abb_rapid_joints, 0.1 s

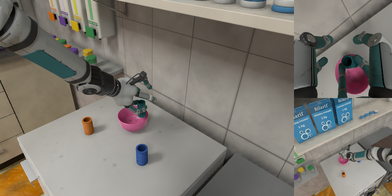R joints 15 67 72 -120 18 -47, 841 -278 989, 65 -45 -61, -51 34 -79, 59, tips 0 -47 147, 45 -15 147, 21 25 147, -21 25 147, -45 -14 147. Torso joints 849. Camera 201 -461 1437, 80 21 -56, 25 -97 -1
MoveAbsJ [15.1,66.5,71.8,-120.1,17.7,-46.6], vmax, fine, tool0;
g_MoveTo 59.1;
Set_thumb [0.0,-46.9,146.9];
Set_index [44.9,-14.6,146.6];
Set_middle [21.3,24.8,147.0];
Set_ring [-21.3,25.2,146.9];
Set_little [-45.0,-14.3,147.1];
Set_torso [848.9];

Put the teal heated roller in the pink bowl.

MoveAbsJ [13.1,70.7,67.4,-116.5,18.8,-49.0], vmax, fine, tool0;
g_MoveTo 44.4;
Set_thumb [0.0,-46.7,146.9];
Set_index [45.0,-14.4,146.5];
Set_middle [12.5,22.9,144.9];
Set_ring [-11.8,23.1,144.8];
Set_little [-44.7,-14.2,147.0];
